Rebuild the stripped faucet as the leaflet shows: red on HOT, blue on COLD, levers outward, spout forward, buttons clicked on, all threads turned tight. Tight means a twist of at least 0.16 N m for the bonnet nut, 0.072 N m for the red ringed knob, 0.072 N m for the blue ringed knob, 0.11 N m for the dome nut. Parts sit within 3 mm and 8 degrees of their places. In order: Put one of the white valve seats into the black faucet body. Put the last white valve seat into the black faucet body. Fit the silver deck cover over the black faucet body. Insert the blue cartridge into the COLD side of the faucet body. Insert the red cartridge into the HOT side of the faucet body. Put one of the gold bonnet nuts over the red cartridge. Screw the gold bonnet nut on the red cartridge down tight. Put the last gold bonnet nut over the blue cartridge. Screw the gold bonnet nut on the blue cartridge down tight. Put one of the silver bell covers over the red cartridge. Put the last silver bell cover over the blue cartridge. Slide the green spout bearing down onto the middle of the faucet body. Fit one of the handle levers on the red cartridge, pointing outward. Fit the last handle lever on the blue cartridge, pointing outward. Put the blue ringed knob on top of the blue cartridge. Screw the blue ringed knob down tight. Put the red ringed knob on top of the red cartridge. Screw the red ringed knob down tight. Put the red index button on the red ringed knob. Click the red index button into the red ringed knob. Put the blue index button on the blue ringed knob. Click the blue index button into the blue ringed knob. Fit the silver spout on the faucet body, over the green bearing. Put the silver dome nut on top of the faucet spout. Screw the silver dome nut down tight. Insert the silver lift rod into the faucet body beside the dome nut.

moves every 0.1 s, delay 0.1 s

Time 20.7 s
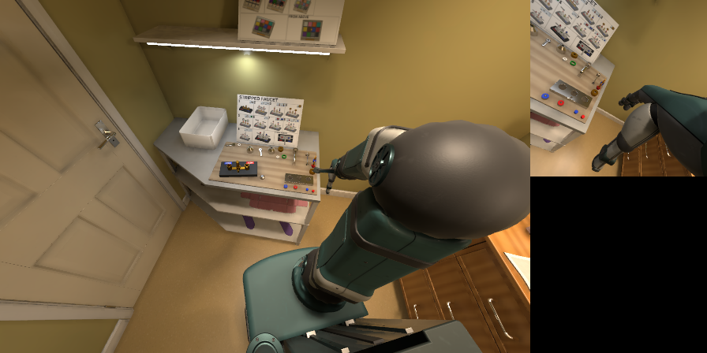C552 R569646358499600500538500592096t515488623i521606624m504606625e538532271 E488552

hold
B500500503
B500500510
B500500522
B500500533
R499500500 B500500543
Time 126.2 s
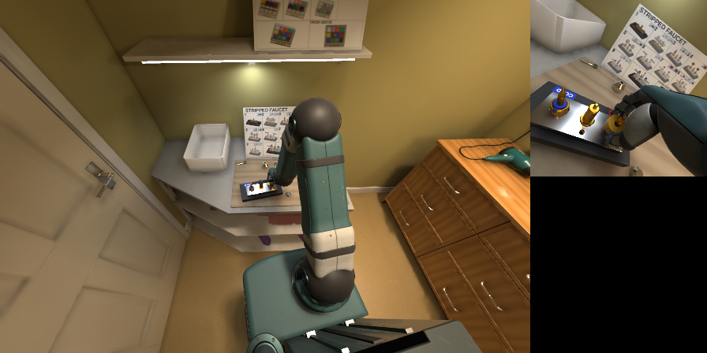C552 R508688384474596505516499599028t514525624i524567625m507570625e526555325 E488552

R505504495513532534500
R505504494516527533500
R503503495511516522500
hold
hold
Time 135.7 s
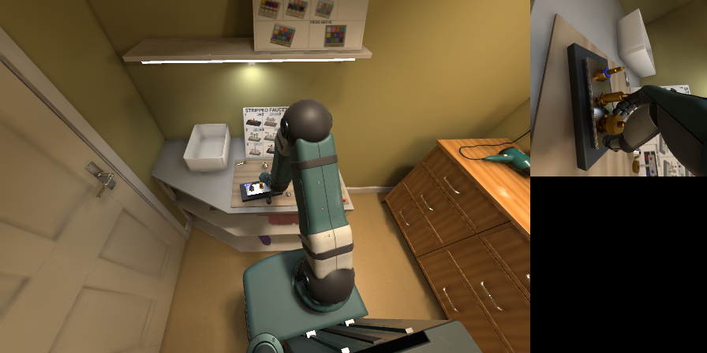C552 R508688383531590531429500571040t515519624i523574625m506574625e522555324 E488552

R500499501498503502500t500505500i500496500m500495500
R500499500498503502500t500504500i500496500m500501500
R501500500497504503500t500504500i500501500
R501500501496508506500t501500500i500499500m500498500
R502499503491519513500t501505499i500496499m500495499
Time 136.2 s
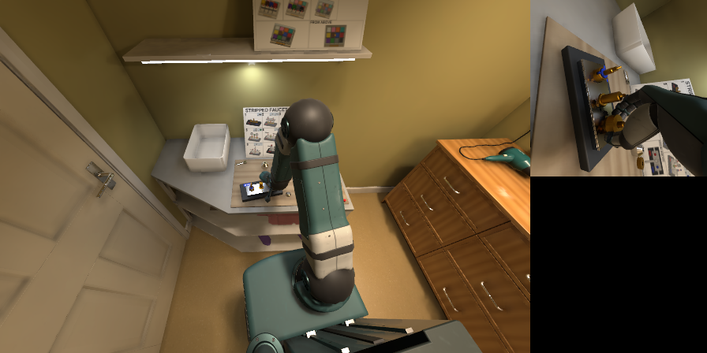C552 R508688384529593525434500575032t515525625i524571625m506572625e522555323 E488552

R504499504487531521500t501511497i499493499m500492498
R505499503488538526500t501513497i499493499
R505499502491539527500t501509498i499495499m500495499
R506499501495539528500
R506500499499539529500
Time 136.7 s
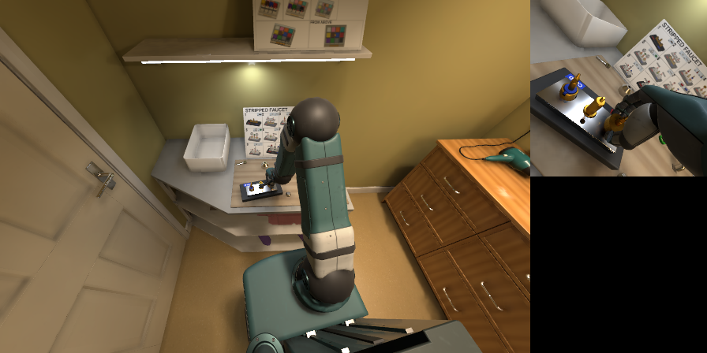C552 R509688384489599500495499600029t515526624i524570625m506570625e526554324 E488552

R506501497504537531500
R506503496508535532500t501510498i499494499
R505504496513531534500
R504504495516526533500t502511497i499493498m500495498
R503503497512516522500t502513497i499492498m500494498
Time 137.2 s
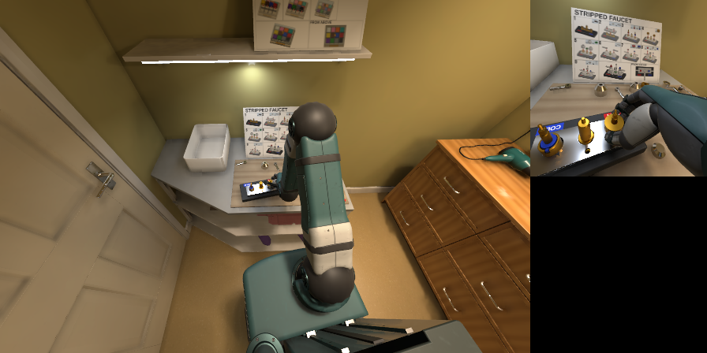C552 R509688384448579531550499587029t514526624i524570626m506570625e527560329 E488552

Rt503514497
R500500499t502514496
Rt502512497i499493498m500495499
R499500500499498497500t502507498i499496499m500497499
R497498503492489484500t501502500i500498500m500499500
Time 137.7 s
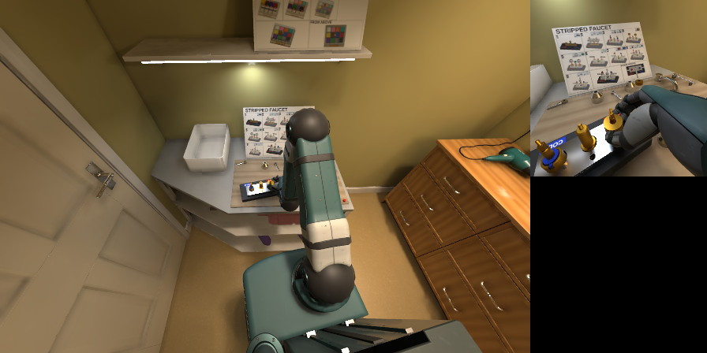C552 R510688383441569541557500582029t514526624i524570625m507569625e526566335 E488552

R496496505485478471500t500499500i500501500m500501500
R495496505485469464500t499497500i500503500m500503500
R495497504488464464500t499496500i500504500m500504500
R495497503494461466500m500503500
R494497501499459469500t500497500i500501500m500501500
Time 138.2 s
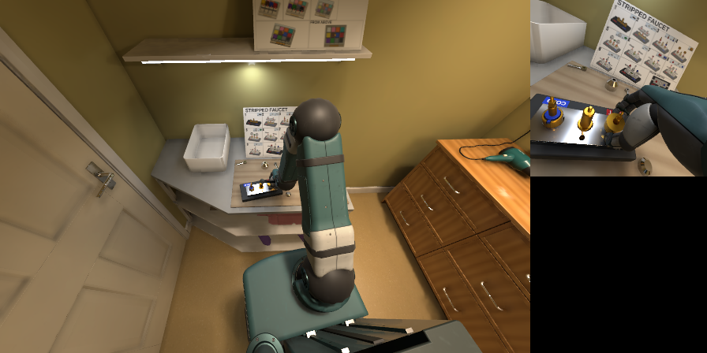C552 R509688384483598502504499600038t515521624i524574626m507574625e526555324 E488552

R495499499505458470500
R495501498509458471500
R496501496514459472500m500501500
R496501495517463474500
R497501496512476483500
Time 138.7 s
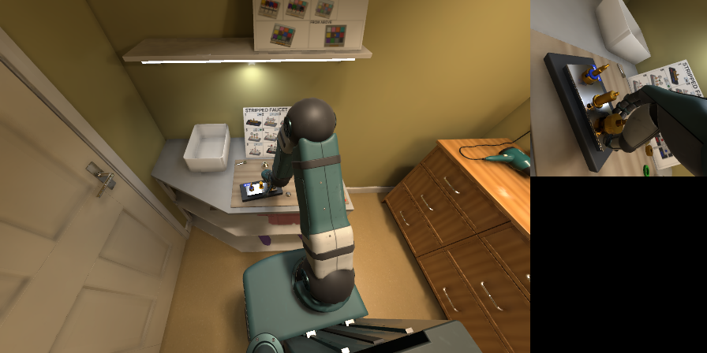C552 R509688384528593525435499576040t515520624i524574625m507574625e522555323 E488552

hold
hold
hold
R500500500499501501500t501505500i500495500m500495500
R500500500499502502500
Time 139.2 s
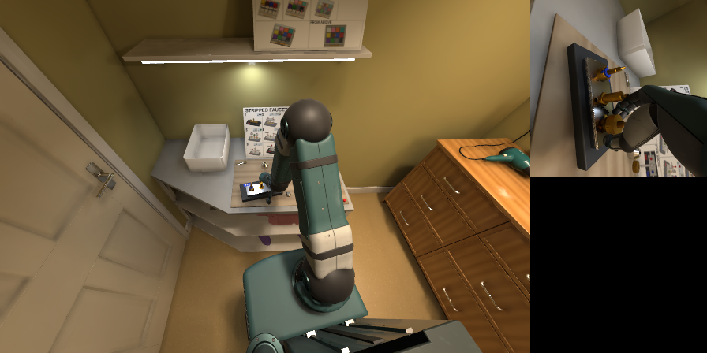C552 R508688384531590531429500571040t515520624i524574625m507575625e522555324 E488552

R500500501498503502500i500495500m500495500
R501500500498503502500t500503500i500499500m500501500
R501500500497504503500t500500501m500501500
R501499501495508506500t500504499i499496499m500497499
R502499503491519513500t501510497i499493498m499493498
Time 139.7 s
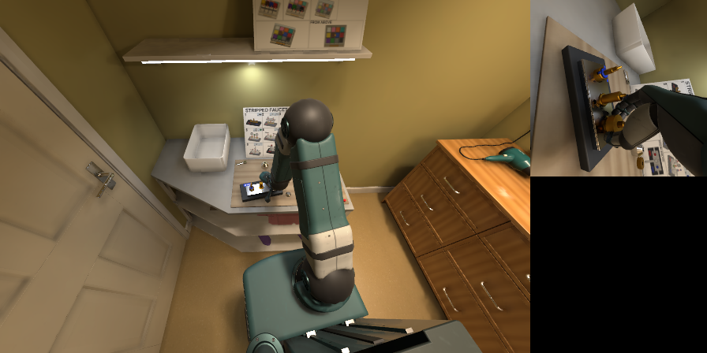C552 R508688384528593523436500577032t515525625i524570626m507572625e522554323 E488552

R504499503487531521500t501515496i499491498m499491498
R505499503488538526500t501513497
R506499502491540527500t501513497i499491498
R506499501496539528500
R506500499500539529500
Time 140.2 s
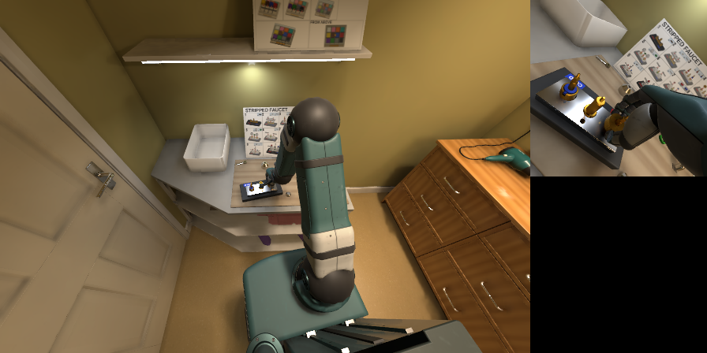C552 R509688384494600500488499599028t515527624i525569625m506569625e525554323 E488552

R506501498504537530500
R506502496508535532500
R505503495513532534500
R505504495516527533500
R503503496511516521500
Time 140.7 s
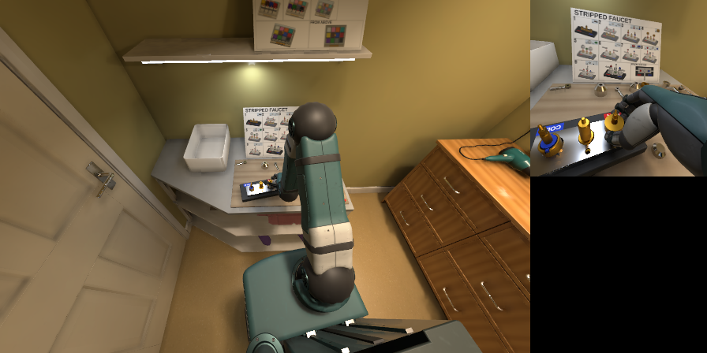C552 R509688384447579531550499587028t515526624i525569625m506569625e527560329 E488552

R501501498505506508500
hold
Rt502509498i498493498m500497499
R500500500500500500500
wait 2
R497499503492489484500t501505499i500496499m500498499
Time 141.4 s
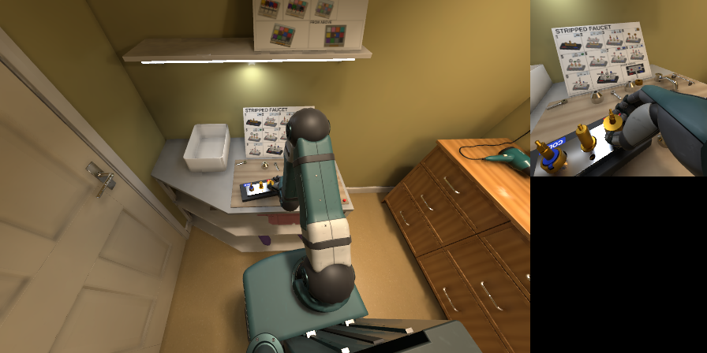C552 R510688383441569542558500582029t514526624i524570625m506569625e526566335 E488552

R496497505484476469500t500501500i501500500m500499500
R495495505485468463500t499498500i500502500m500502500
R495496504489464464500t499496500i500504500m500505500
R494497503494461467500
R494498501499459469500t500497500
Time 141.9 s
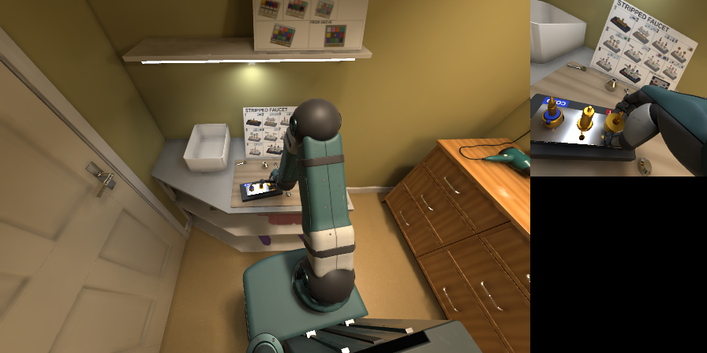C552 R509688384477597504512499599036t514522624i524573625m506572625e527555325 E488552

R495499499505458470500t500498500
R496500498509458471500
R496501496514459472500t501499500
R496502495517463474500
R497502496512477484500
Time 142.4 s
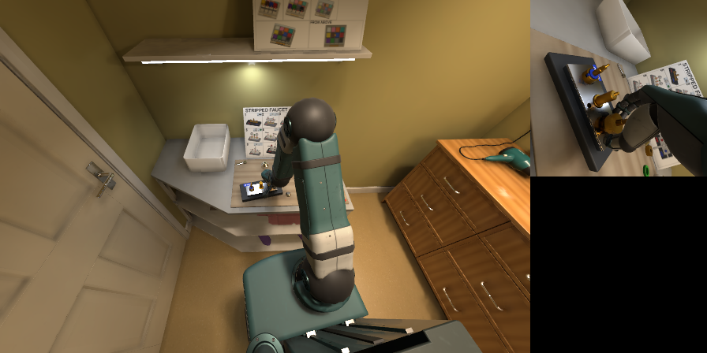C552 R509688384525595521440499580039t515520624i524574625m506574625e523554323 E488552

R499501499504491494500
hold
R500500500500500500500
hold
hold
R500499500499501501500t500505500i500495500m501496500
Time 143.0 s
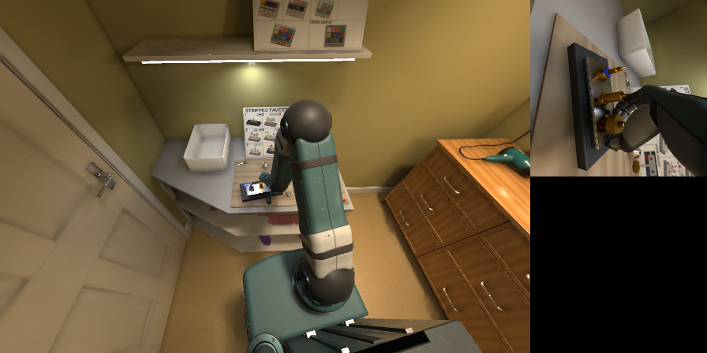C552 R509688384531590531429500571040t515520624i524574625m506574625e522555324 E488552

R500499500498502502500
R500500501498503502500i500495500m500496500
R501500501498503502500t500504500i499500500m500501500
R501500500497504503500
R501499500496508506500i499497500m500498500
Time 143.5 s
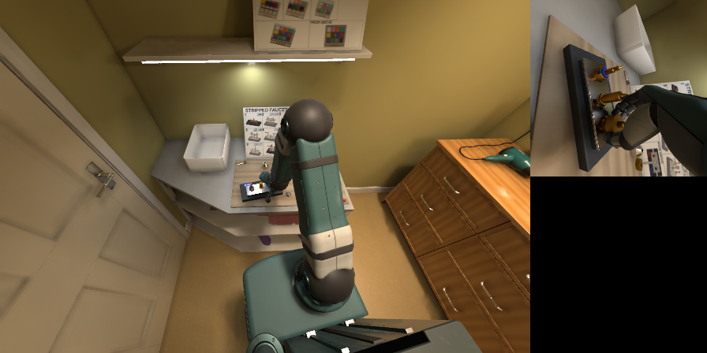C552 R509688384530592527432500574032t515525624i524571626m507572625e522555323 E488552

R502499503491519513500t500507499i500493499m500494499
R504499504487531521500t501513497i499490498m500491498
R505499503488538525500t501513496
R506499502491539527500t502515496i498489498m499492498
R506500501496539528500
